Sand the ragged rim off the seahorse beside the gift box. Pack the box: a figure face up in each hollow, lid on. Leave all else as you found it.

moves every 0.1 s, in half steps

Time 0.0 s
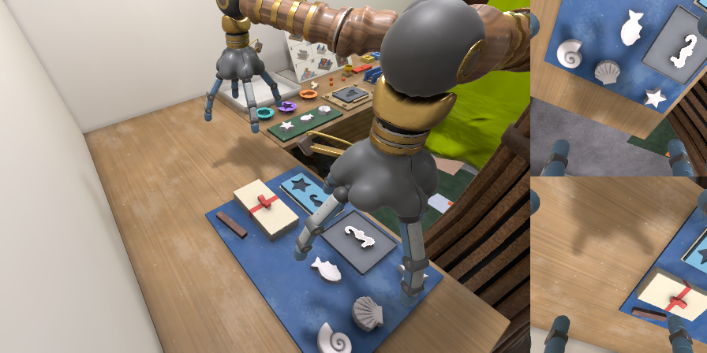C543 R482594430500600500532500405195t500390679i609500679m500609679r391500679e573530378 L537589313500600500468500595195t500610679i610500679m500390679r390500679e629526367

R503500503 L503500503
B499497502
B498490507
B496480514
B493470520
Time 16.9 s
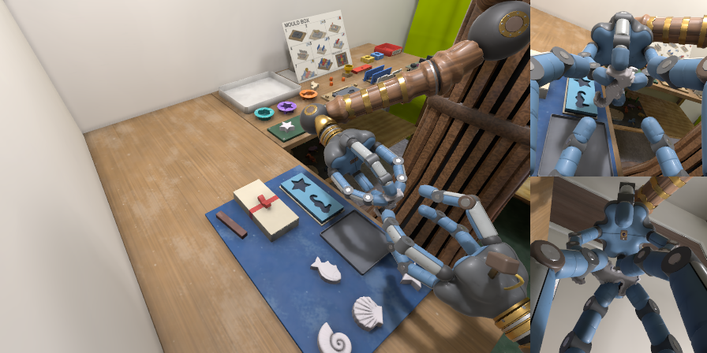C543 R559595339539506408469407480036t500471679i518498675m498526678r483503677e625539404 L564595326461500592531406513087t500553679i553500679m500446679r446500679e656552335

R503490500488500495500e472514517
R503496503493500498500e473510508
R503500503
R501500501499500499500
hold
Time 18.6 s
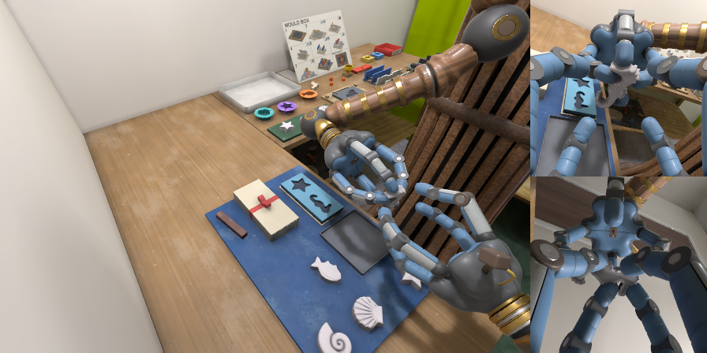C543 R559593339539500408466407486036t500470678i518498675m498526678r483503677e624541406 L563596328461500592530405513087t500553679i554500679m500446679r446500679e657552336

L490500528500500497500
L491500526
L493500522
Rt499514493 L496500514
L498500510
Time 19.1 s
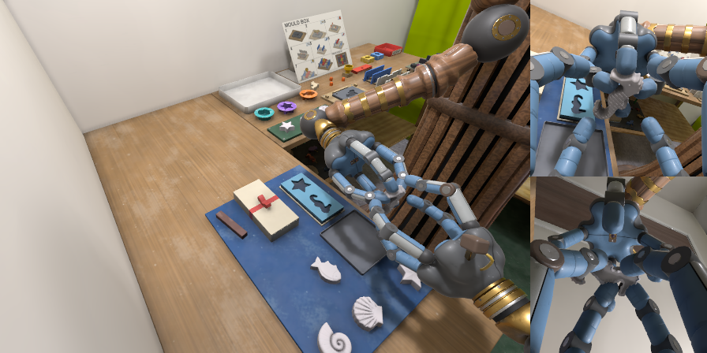C543 R559593339539500408466407486036t500470678i518498675m498526678r483503677e624541406 L561596333461500592529405513087t500553679i554500679m500446679r446500679e657553339

hold
hold
L502498506
hold
L501500504
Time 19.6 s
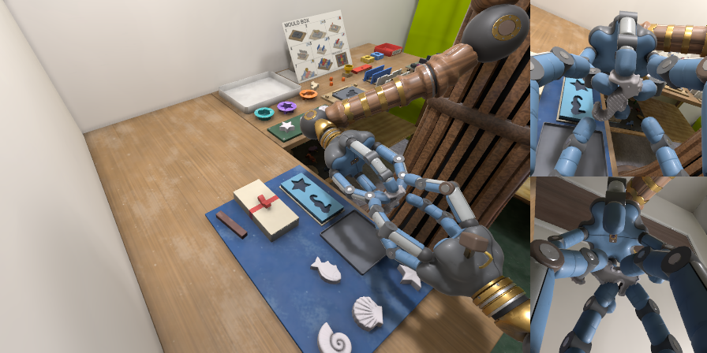C543 R559593339539500408466407486036t500470678i518498675m498526678r483503677e624541406 L561595334461500592529405513087t500553679i554500679m500446679r446500679e658553339

Lt500497500i497500500m500503500r503500500
Lt500491500i492500500m500509500r508500500
Lt500495500i496500500m500504500r504500500
Lt500496499i494500499m500506498r506500499
Lt500498499i495500499m500506498r505500499
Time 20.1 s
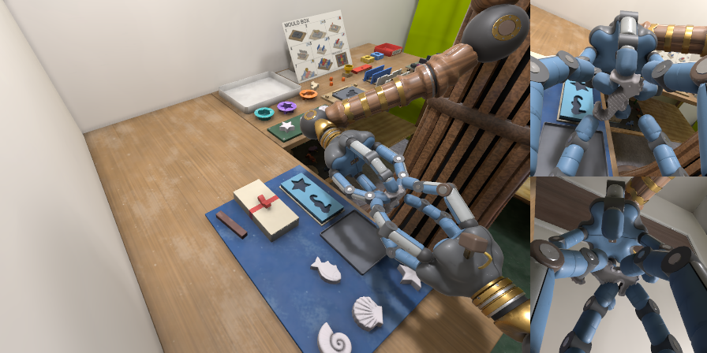C543 R559593339539500408466407486036t500470678i518498675m498526678r483503677e624541406 L561596334461500592529405513075t500546678i547500678m500452679r453500678e657553339

Lt500496499i494500499m500508498r506500499
Rt499514493m503482490 Li496500499r504500499
Lt500497499i497500499r503500499
Lm500507499
Lt500498500i498500500r502500500
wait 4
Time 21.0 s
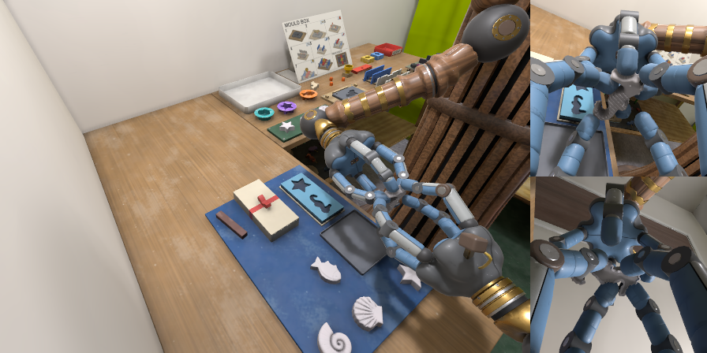C543 R559593339539500408466407486036t500470678i518498675m499526678r483503677e624541406 L561596334461500592529405513070t500543678i540500677m500453679r460500677e657553339

Rt499507497i499504500m501491496r506496497e481508509 Lm500508498
R501500501t500499500i499500500m500499500r501500500
Ri501500500m500501500r499500500e483512517
Rt500498500i502500500m500501500r498499500 Lm499507498
R501502504t500498500i503501500m500502499r498499500
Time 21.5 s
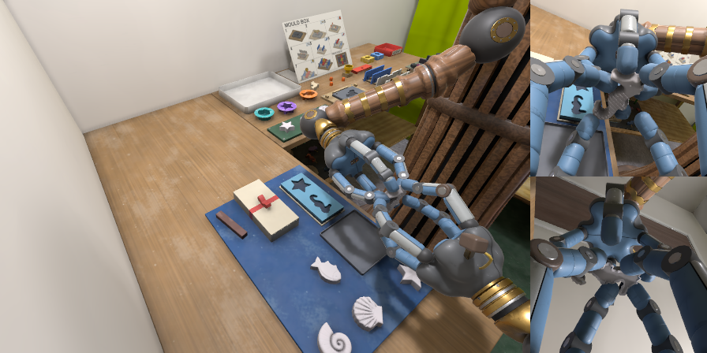C543 R559593339540500408466407486040t500469678i519497675m499529679r482505677e625542409 L561596333461500592529405513070t500543678i540500677m501454679r460500677e657553339

Rt500497500i504501500m500502499r497498500e480508507
Rt500494500i511502502m501505500r488497501
Rt500494500i511502503m501506500r483496501
R500498506t500496500m501503500r487497501 Lt500496499i498500500m500508498r502500500
R493500519t500501500r494499501e478514520
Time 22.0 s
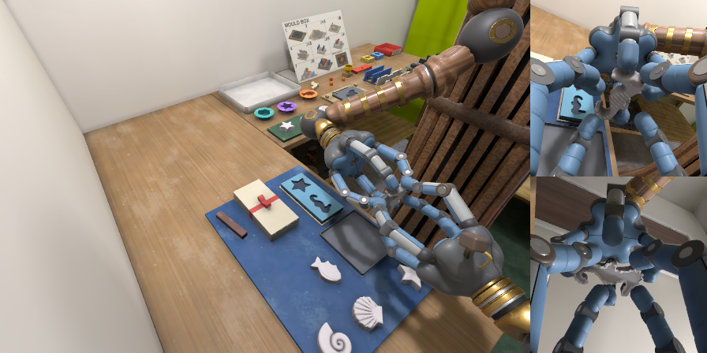C543 R559593339539500408466407486053t500462679i531499678m500534678r467501678e625543410 L561595334461500592529405513069t500544679i540500677m499455679r460500677e657553339

R485500537501500501500t500504500i503501501e476526543
R469504552512500505500m500499501r501500501e475534562
R454508557525500510500e468538579
R441514548530500513500t500501500e454536581
R434518532532502515500
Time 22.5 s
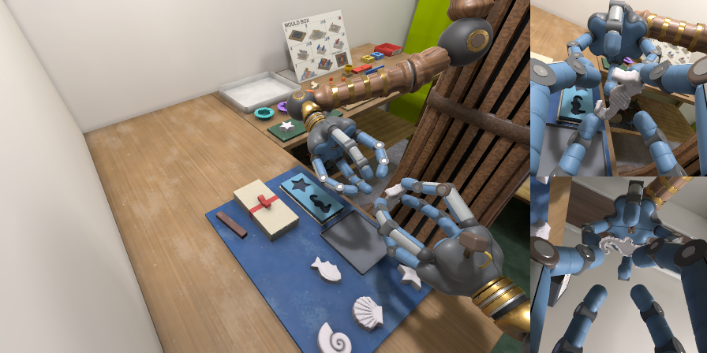C543 R548596351539518410473409470048t500466678i533500678m500534679r466501679e622551426 L561595334461500592529405513069t500544679i539500677m500455679r461500677e657553339

R432522520532502515500e434516532
R433522514532502515500e431512524
R440522511532502515500e434508519
R450522510529502512500e440504508
R449524508528502513500e441496485
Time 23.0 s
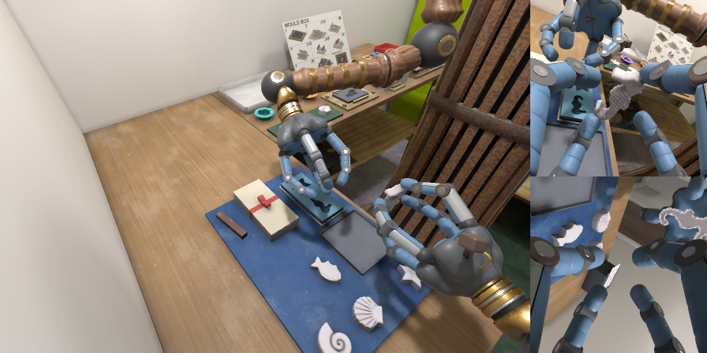C543 R531602354536546419483418446048t500466678i533500678m500533679r467501679e609554433 L561596334461500592529405513069t500544679i538500677m500455679r461500677e657553339

R443524508529502514500e441486461
R439522506530502513500
R433524503532502515500
R429526504533502516500 Lm501506499
R429526504536502516500
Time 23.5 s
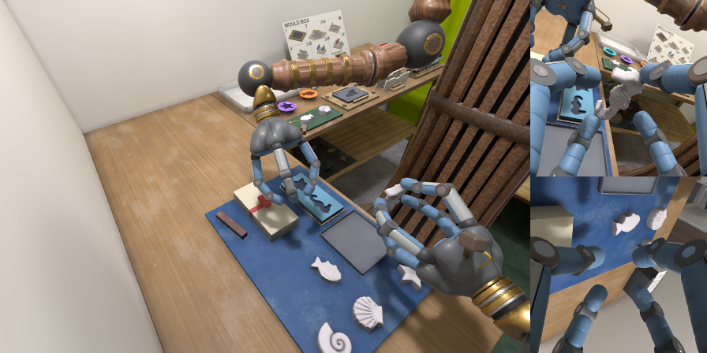C543 R511611356528573438493437423048t500466678i533500678m500533679r467501679e596550425 L561596334461500592529405513069t500544679i538500677m500455679r461500677e657553339

R429526504537502518500
R429526504536502519500
R429526504534502518500e430454436
R428526503536502516500
R431528500536502516500
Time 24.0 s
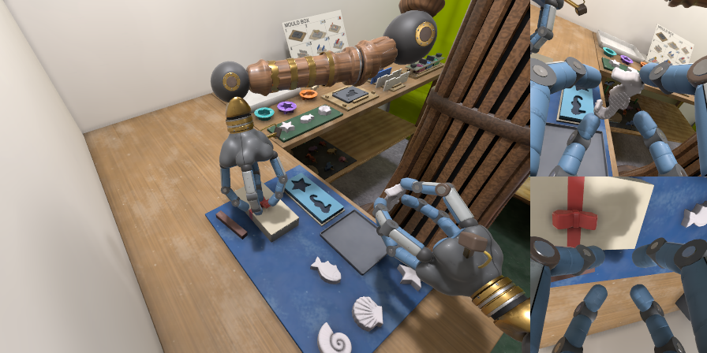C543 R490619358516593466499465406048t500466678i533500678m500533679r467501679e582542413 L561595334461501592529405513069t500544679i538500677m500455679r461500677e658553340

R433532503537502518500
R439536504534500518500
R450536501530500516500
R464536502525500513500
R484532503519500510500
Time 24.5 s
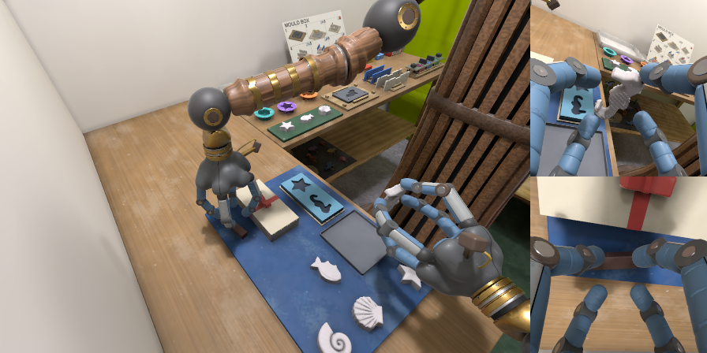C543 R474630359503600495502494400048t500466678i533500678m500533679r467501679e567533406 L561596334461500592529405513069t500544679i538500677m500455679r461500677e658553340

R497524503511502506500
R506510500504502504500
hold
hold
R504500502500500500500
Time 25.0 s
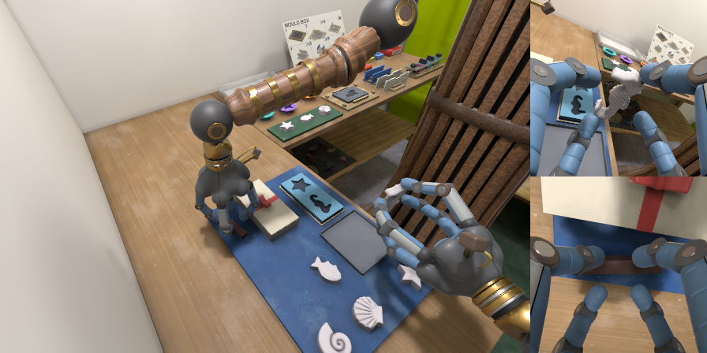C543 R473633360500600500501500400048t500466678i533500678m500533679r467501679e566532406 L561595334461500592529405513069t500544679i538500677m500455679r461500677e658553340

hold
hold
R505508503 Lt500494498i498500499m500509497r502500499
R504516502 Lt500490497i493500497m500515495r507500497
R504522502 Lt500487496i489500496m500519493r511500496
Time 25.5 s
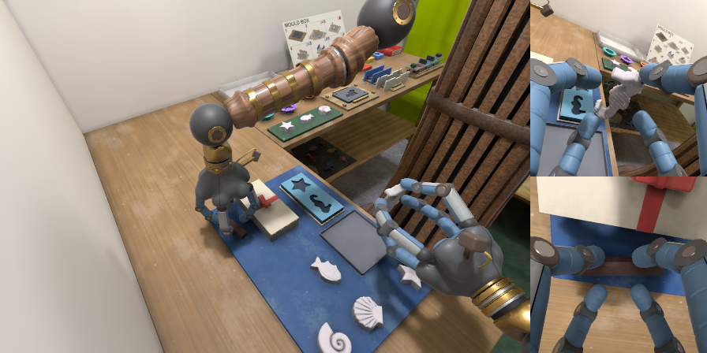C543 R473635359500600500501500400048t500466678i533500678m500533679r467501679e564531405 L561595334461500592529405513068t500543679i536500676m500455679r464500676e658553340

R507522505 Lm500519493
R508516506 Lt500487496i493500498m500521493r507500498
R507508505
R507504505 Lt500487495
R507500505
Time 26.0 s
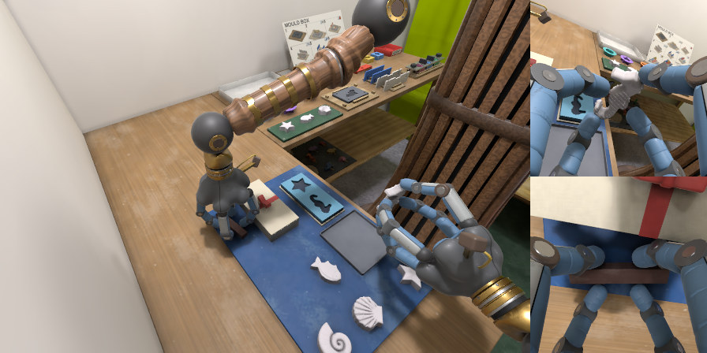C543 R473639359500600500501500400048t500466678i533500678m500533679r467501679e562530406 L561596334461500592529405513067t500542679i526500673m500456679r474500673e658553340

hold
hold
Rt500502501i498500501m500496500r503499500
Rt500504501i496500501m500494500r505499500
Rt500505500i495500500m500494500r505500500
Rt500506500i494500500m500494500r506500500
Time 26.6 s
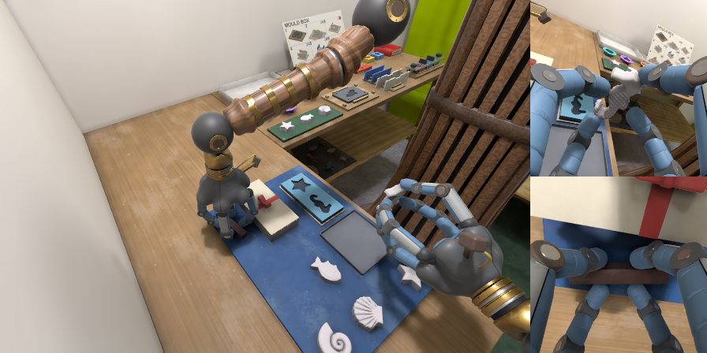C543 R473639359500600500501500400038t500470679i529500679m500528679r471500679e562530406 L561596334461500592529405513067t500542679i526500673m500455679r474500673e658553340

Rt500506500i494500500m500494500r506500500
Rt500505500i494500500m500494500r506500500
Rt500502499i498500499m500497499r502500499
Rt500505496i492500495m501491495r508500495
Rt500510494i485501492m501485491r514499492
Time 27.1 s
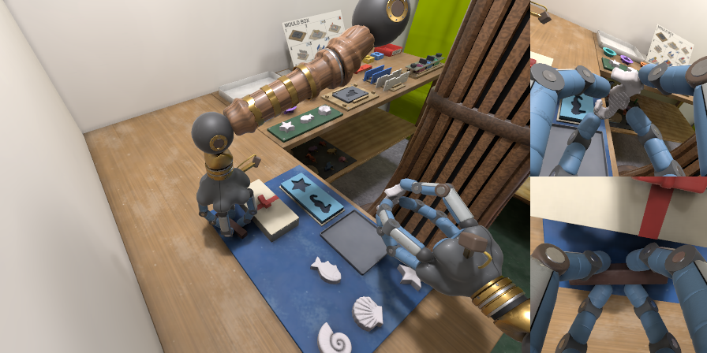C543 R473639359500600500501500400029t500475678i525499678m499523679r476501678e562530406 L561596334461500592529405513067t500542679i526500673m500455679r474500673e658553340

Rt500512494i482501491m501482490r517499491
Ri484503492m502484492r515497493
Rm504486493r514495493
Ri489508495m505486493r514493493
Ri491509495r514492493
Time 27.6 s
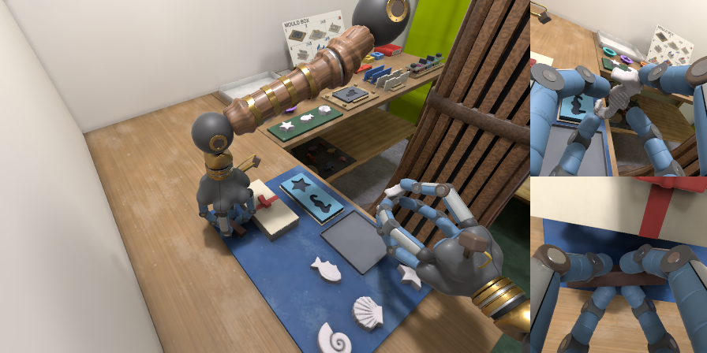C543 R473639359500600500501500400024t500477677i520495676m497521678r478504677e562530406 L561596334461500592529405513067t500542679i526500673m500455679r474500673e658553340

Ri490510495
R507496505499500499500
R507482505496500498500i490511495m506485492r514490493
R510464505493500495500
R524454506484502491500
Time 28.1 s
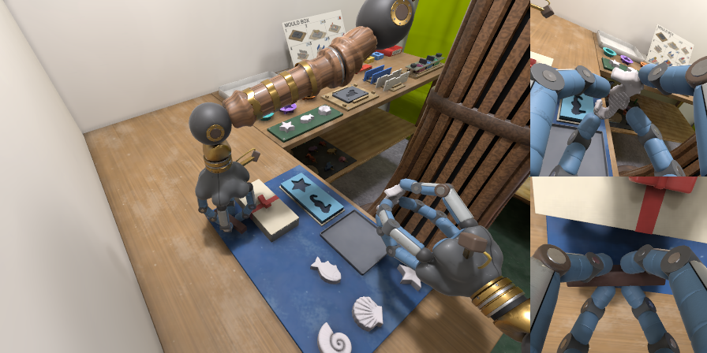C543 R474634359503600496502495400024t500477677i520496677m497521678r478503677e565531406 L561596334461500592529405513067t500542679i526500673m500455679r474500673e658553340

R538448506474504486500i490512494m507485492r514489492e509502498
R552452507468504483500
R561458505466504480500i490513494r514488492
R566466508466504480500
R570468507466504480500
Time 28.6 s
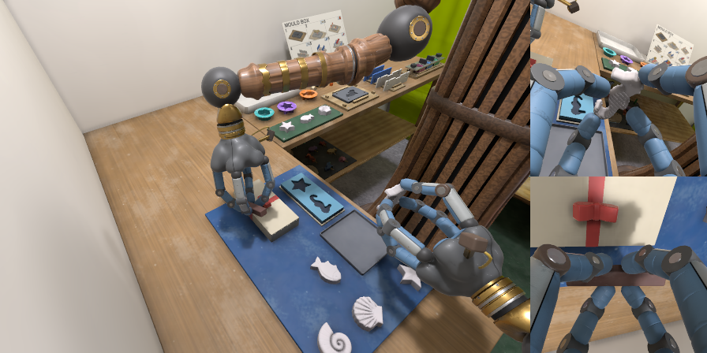C543 R489621359516593466495466406024t500477677i521497677m497521678r478503677e579540411 L561596334461500592529405513067t500542679i526500673m500455679r474500673e658553339

R573472507466504480500
R573474507464502478500t499509495m509485492e514508506
R573474507464502478500
R573476504464502478500
R575476506464504478500
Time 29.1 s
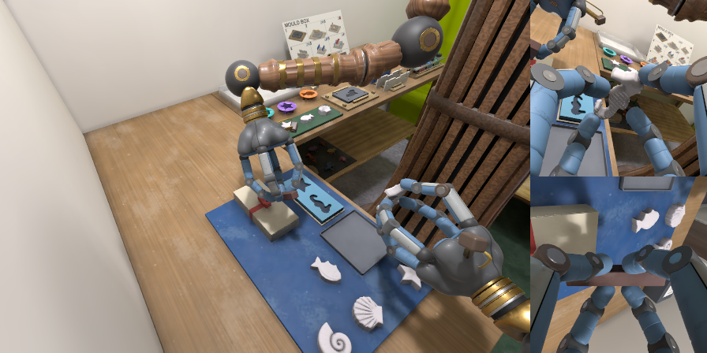C543 R508612359530573439484440421025t500477677i521498677m497521678r478502677e591547419 L561595334461500592529405513067t500542679i526500673m500455679r474500673e658553339

R575476506466504480500
R578476506466502480500t499509495m510485491e520504504
R581476503464502478500e522506513
R579476499464502478500e524512527
R578476497464502478500t499509495m511485492e523506514
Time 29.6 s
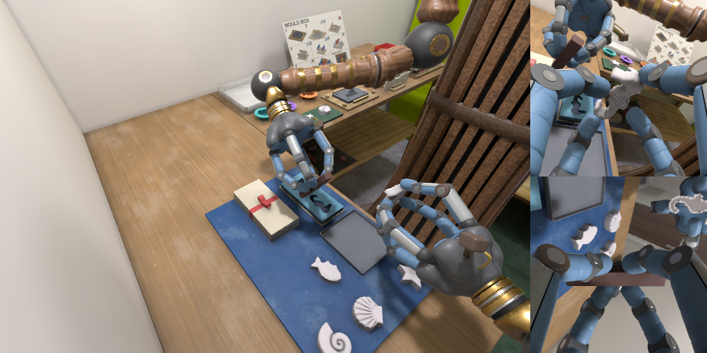C543 R527603359538545419470423444024t500477677i521498677m497521677r478502677e604553429 L561596334461500592529405513067t500542679i526500673m500455679r474500673e657553339

R578476495464502478500t499510495
R577476488464502481500t499510495m512485492
R576476480464502481500t499510495e523498490
R571478472466502480500t499510495e518504511
R557484465470502481500t499510495e503508524
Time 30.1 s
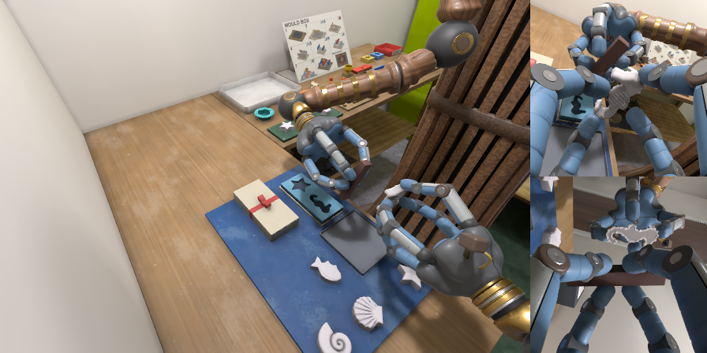C543 R546596354540510409454416471025t500477677i522498677m498521677r478503677e617552427 L561595334461500592529405513067t500542679i526500673m500455679r474500673e657553339

R545490463475500487500t499510495e490508528
R530496468485500492500t498510495e483506517
R517500474t498510495e483504505
R509498486t498510495
Rt498510495
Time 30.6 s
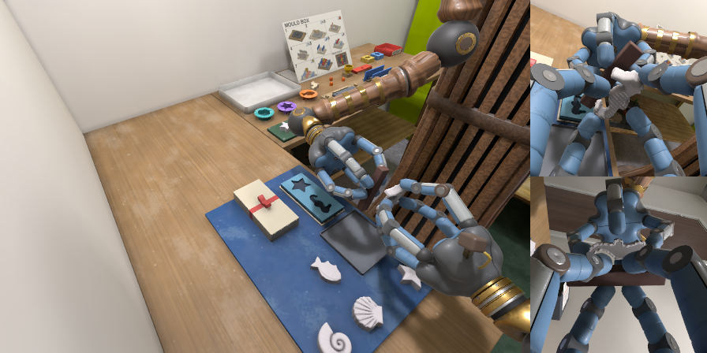C543 R552595346540500408450416479025t500477677i522498677m498521677r478503677e620553430 L561596334461500592529405513067t500542679i526500673m500455679r474500673e657553339

Rt498510495
Rt498510495
Rt498510495
R504500496t498510495
R506500489499502499500t498510495
R509500484t498510495
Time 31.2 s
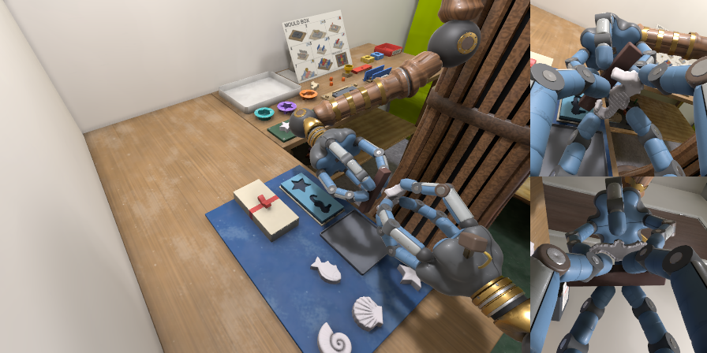C543 R552595344539499408449416479025t500477677i522498677m498521677r478503677e620552429 L561596334461500592529405513067t500542679i526500673m500455679r474500673e657553339

R512498481501502499500t498510495
R512498484t498510495
R509498486500500500500t498510495i488512493
R506498492t498510495
R506498495t498509495
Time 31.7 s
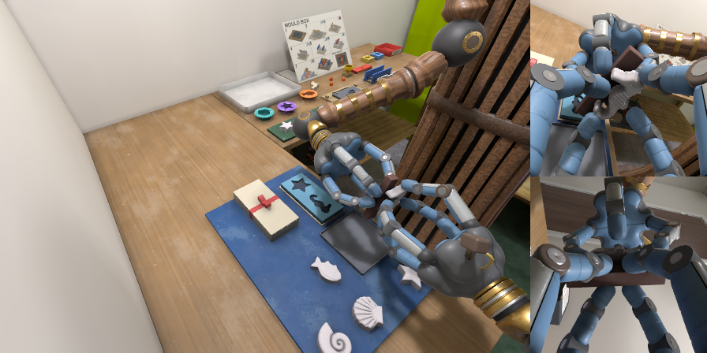C543 R554595340539500408449417479024t500477677i521498677m498521678r478503677e621552427 L561596333461501592529405513067t500542679i526500673m500455679r474500673e657553339

Rt498509496
Rt498509496
Rt498509496
Rt498509495
R507494499t498509495
R510476499t498509496
R511462501t498509496 L501500507
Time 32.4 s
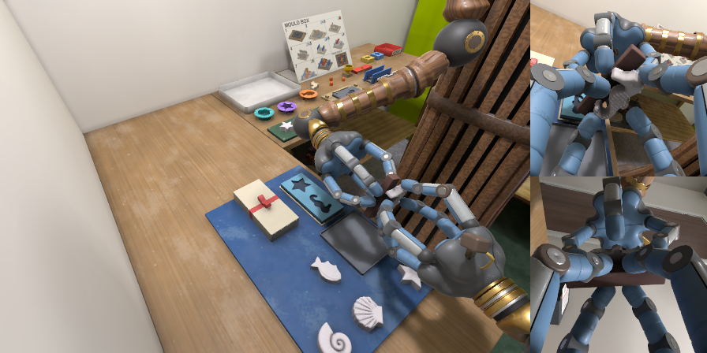C543 R554594340538501408449417478024t500477677i521498677m498521678r478503677e623551427 L561595333461501592529405513067t500543679i526500673m500456679r474500673e658553339

R509488498t498509496 Lm499520493
R499528496t498509495
R493550495t498509496m511484491
R496548498t498509496
R506510500t498509496
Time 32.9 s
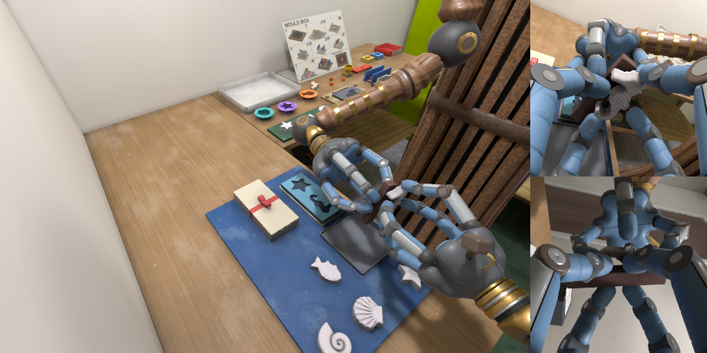C543 R553600340539500408449417479024t500478677i522498677m498522678r478503677e618552429 L561596333461501592529405514067t500543679i526500673m498456679r474500673e658553339

R513466502t498509496
R518444502t498509495
R517448501t498509495
R509486498t498509495
R496530496t498509496
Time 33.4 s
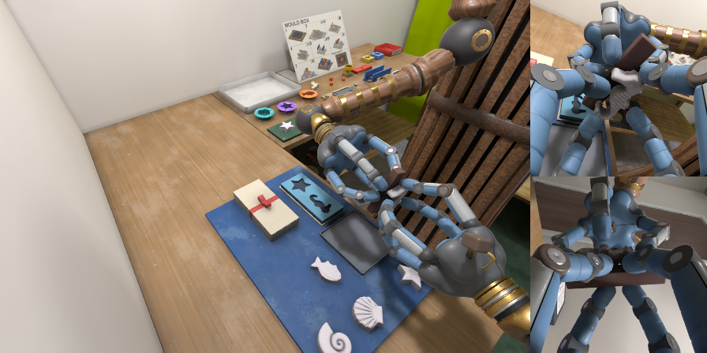C543 R555592340538501408449417478024t500478677i522498677m498522678r479503677e624551426 L561595333461501592529405513067t500543679i526500673m499456679r474500673e658553339

R492552497t498509496 Lm502519493
R496548498t498509496
R506508500t498509496e471504510
R515466502t498509495e500498500
R518444502t498509496e513494488
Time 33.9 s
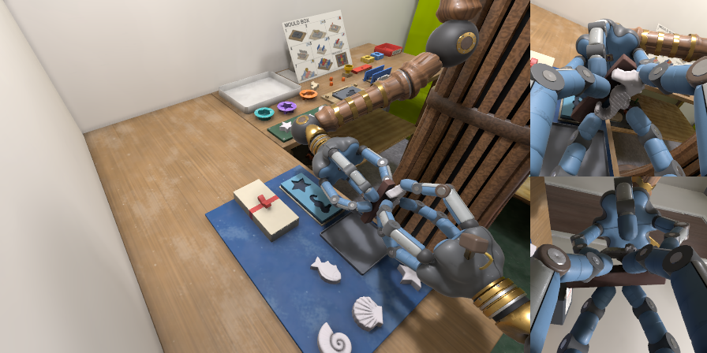C543 R553597340539500408449417478024t500478677i522497677m498521678r478503677e621552429 L561595333461501592529405513067t500543679i526500673m500456678r474500673e658553339

R517448501t498509495e509496486
R507488499t498509495
R500530497t498509495
R508556503t498509496
R525554510t498509496
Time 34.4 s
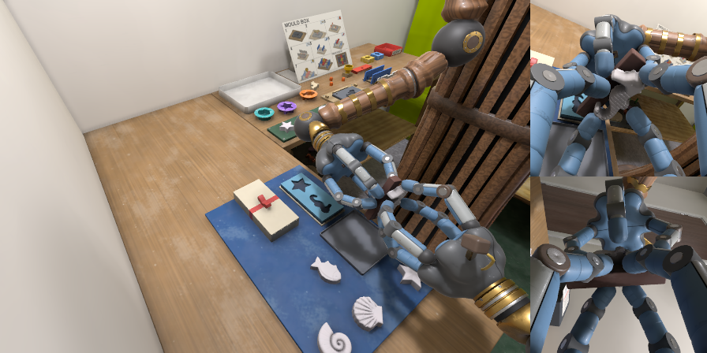C543 R555598340539500408449417479024t500478677i522498677m498522678r479503677e621552429 L561596333461501592529405513067t500543679i526500673m499456678r474500673e657553339

R528512510t498508496r513487493
R522466504t498509495
R518446502t498509495
R514448501t498509496
R504488499t498509496
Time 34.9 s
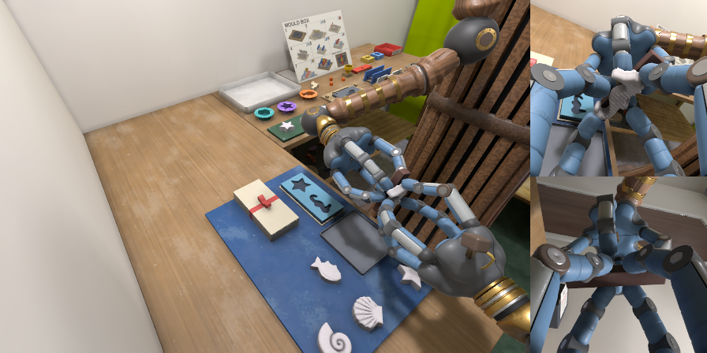C543 R559592342538501408449417478024t500478677i522498677m498522678r478503677e629550426 L561595333461501592529405513067t500543679i526500673m501456678r474500673e657553339

R496530496t498509496
R492552497t498509495
R495546497t498509495
R506508500t498509495
R514466504t498509496e501500499
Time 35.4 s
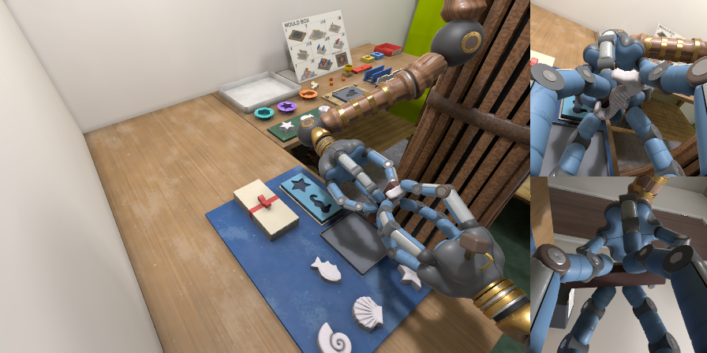C543 R557600342538500408449417479024t500477677i522498677m498521678r479503677e623552429 L561596333461501592529405513067t500543679i526500673m500456678r474500673e658553339

R517444501t498509496e512496492 L504500507503500500500
R514448501t498509495
R504488499t498509495 Lm499519495
R496530496t498509495
R492552497t498509496
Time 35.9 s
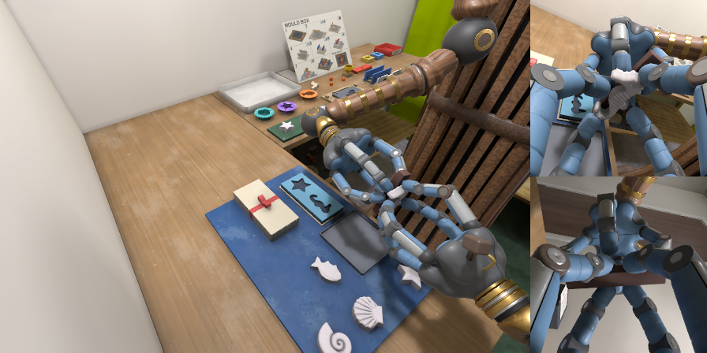C543 R559595342538500408449417478024t500478677i522498677m498522678r479503677e626551428 L561596333460500592529405513067t500542678i526500673m500455679r474500673e657553339

R495548497t498509496i487512493
R506508500t498509496 L501498510m501520493
R512470505t498509496
R506468516t498509495
R490484531t498509495
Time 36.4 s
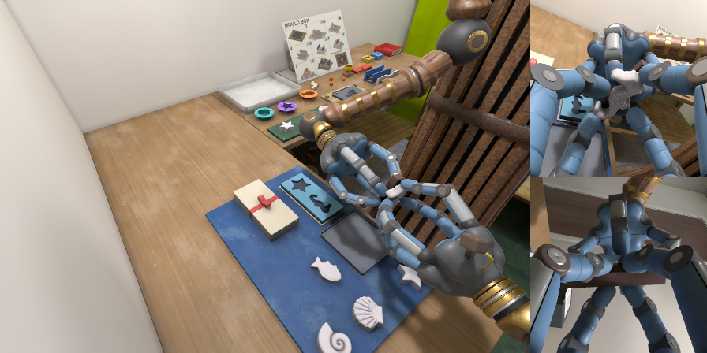C543 R558597343538500408449417479024t500477677i522498677m498521678r478503677e625551429 L561595333461500592529405513067t500542679i526500673m500456679r474500673e658553339

R460490533t498509495
R439488528t498509495
R448490520t498509495
R471492512t498509495
R491494505t498509495
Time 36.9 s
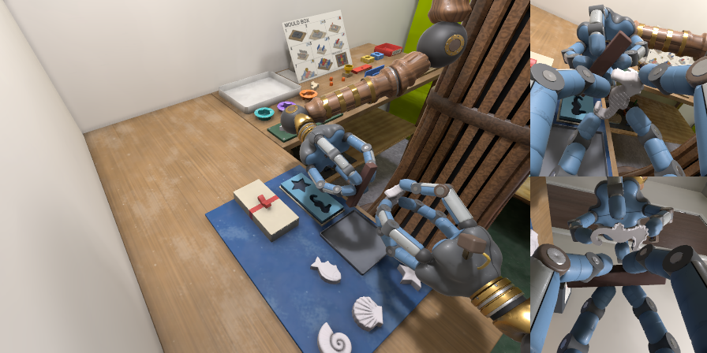C543 R546595349539500408449417478024t500477677i522498677m498521678r478503677e615554434 L560596334461500592529405512067t500542679i526500673m500456679r474500673e657553339

Rt498509495
Rt498509496
Rt498509496
Rt498509495
Rt498509495
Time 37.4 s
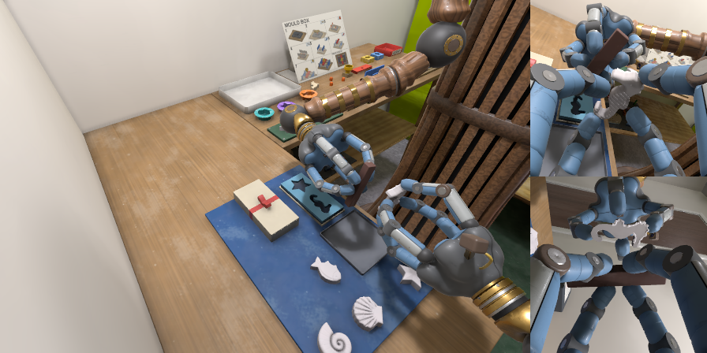C543 R545595349539500408449417479025t500477677i522498677m498521678r478503677e615554434 L561596334461500592529405512067t500542679i526500673m500456679r474500673e657553339

R503496503t498509495
R503496503t498509495
Rt498509495
Rt498509495
Rt498509496
Rt498509496
R508496500t498509495
R516494499500500500500t498509495e488502505
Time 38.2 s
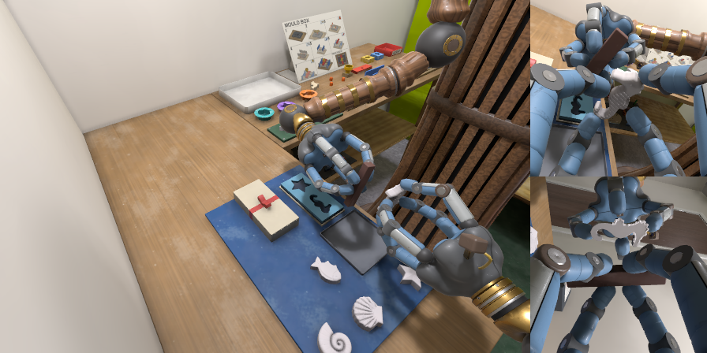C543 R545594348539500408449417479025t500477677i522498677m498521678r478503677e615554434 L561596334461500592529405512067t500542679i526500673m500456679r474500673e657553339

R527492497501500499500t498509495e501500501
R539490492503500500500t498509495e516496491
R542488487503500500500t498509495e519494486
R535492479504500499500t498509495e511494488
R524496476t498509495e496498493
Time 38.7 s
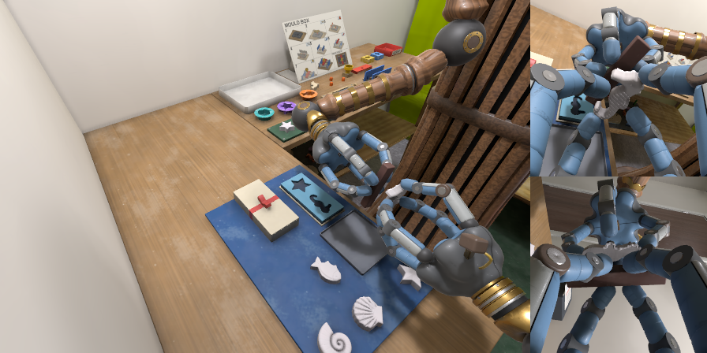C543 R554593345538503408448418476024t500477677i522498677m498521678r478503677e624552430 L561595334461500592529405512067t500542679i526500673m500456679r474500673e657553339

R516498475t498509496e485502498
R509500484t498509496
R508498491t498509495
R506498495t498509495
Rt498509495
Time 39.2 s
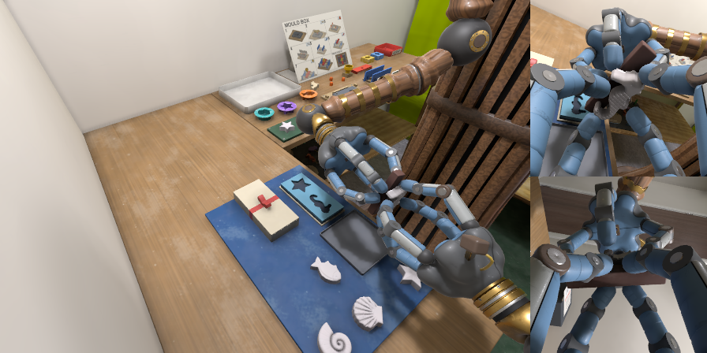C543 R556593341538503408448418475024t500478677i522498677m498521678r478503677e626552429 L561595333461500592529405512067t500542679i526500673m500456679r474500673e657553339

Rt498509496
Rt498509496
Rt498509496
R507486499t498509495
R513466499t498509495
R511474498t498509495
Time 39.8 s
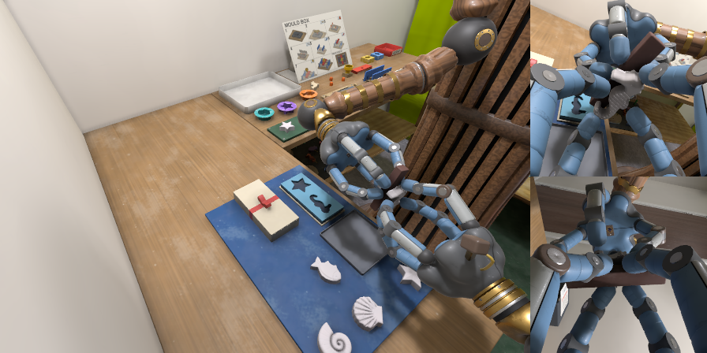C543 R557589341538504408448418475024t500478677i522497677m498521678r478503677e628551428 L561595333461500592529405512067t500543679i526500673m500456679r474500673e657553339

R504510496t498509496
R496540496t498509496
R495550497t498509496
Rt498509496
R508488500t498509495
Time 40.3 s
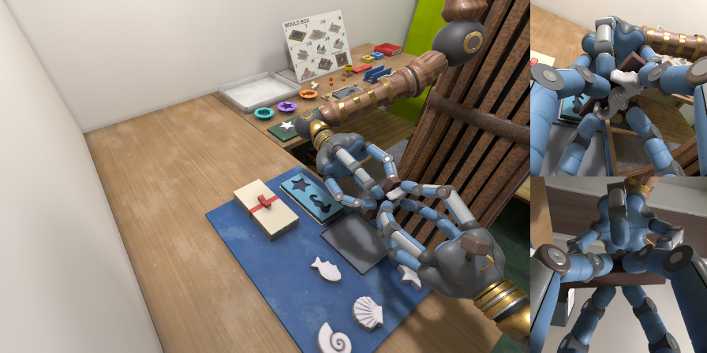C543 R555596340539503408448418476024t500478677i522497677m498521678r478503677e623552430 L561596333460500592528405513067t500542678i526500673m500455679r474500673e657553339

R514458501t498509495
R518446500t498509495
Rt498509495
R503510497t498509495
R495540497t498509496
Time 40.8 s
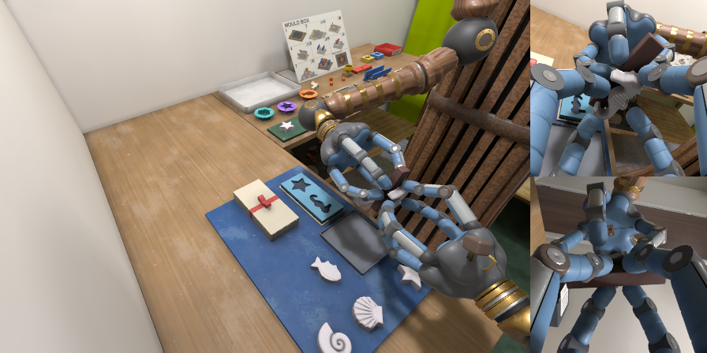C543 R556591340538503408448418475024t500478677i522498677m498522678r479503677e627551427 L561596333460500592529405512067t500541678i526500673m500455679r474500673e657553339

R493550498t498509496m511483490
Rt498509496e459510517
R510488499t498509496
R516458499t498509495
R518446500t498509495
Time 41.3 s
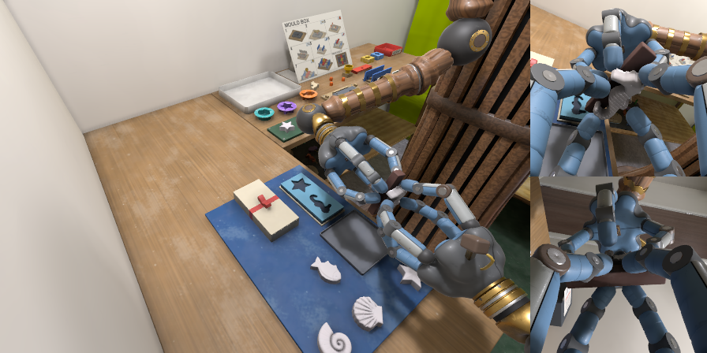C543 R556591341538504408448418475024t500477677i522497677m498521677r478503677e626551429 L561595333461500592529405512067t500542678i526500673m500455679r474500673e658553339

R511468498t498509495
R502510496t498509496m511484491
R501542499t498509496 Lm499520494
R514554506t498509496
R521532508t498509496
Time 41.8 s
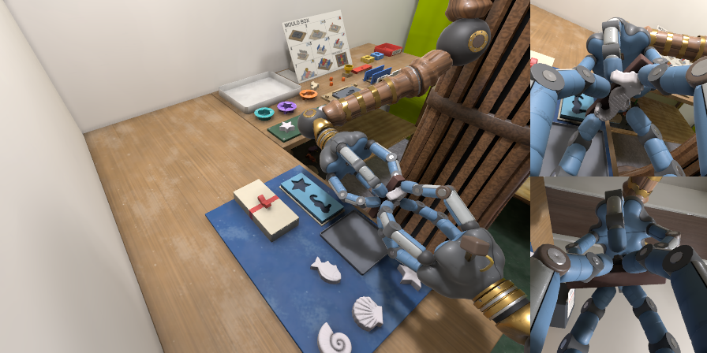C543 R557597341538503408448418476024t500477677i522497677m498521677r479503677e625552429 L561596333461500592528405512067t500542678i526500673m498455679r474500673e657553339

R520488504t498509496
R518456500t498509496 Lm503521493
R517446498t498509495e507496493
R511470498t498509495
R500512497t498509495
